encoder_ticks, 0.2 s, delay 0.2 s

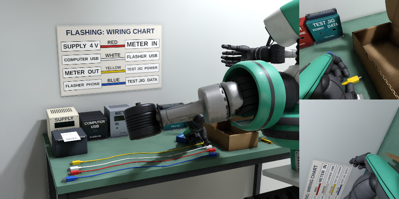R joints 117 47 -86 138 -153 74 17, 503 5 377, 61 79 11, 75 -53 -39, 96, tips 15 -12 123, 21 106 124, 4 106 125, -13 107 122, -28 104 102. L joints 65 69 -77 130 -144 44 -96, 462 107 3, -1 -47 -88, -100 1 0, 7, tips 18 -31 107, 18 -63 108, 6 -43 74, -10 -40 66, -22 -39 60. Torso joints 174. Base. Camera -684 803 527, 90 -36 -25, -37 -93 0
3375,2586,1072,3623,305,2892,2246,96,15,-12,123,21,106,124,4,106,125,-13,107,122,-28,104,102,2782,2831,1176,3526,412,2552,960,7,18,-31,107,18,-63,108,6,-43,74,-10,-40,66,-22,-39,60,174,0,0,2048

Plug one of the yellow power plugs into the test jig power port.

3375,2586,1072,3623,305,2892,2246,96,15,-12,123,21,106,124,4,106,125,-13,107,122,-28,104,102,2781,2831,1176,3527,409,2551,962,1,18,-34,106,19,-55,108,6,-43,74,-10,-40,66,-21,-39,60,174,0,0,2048
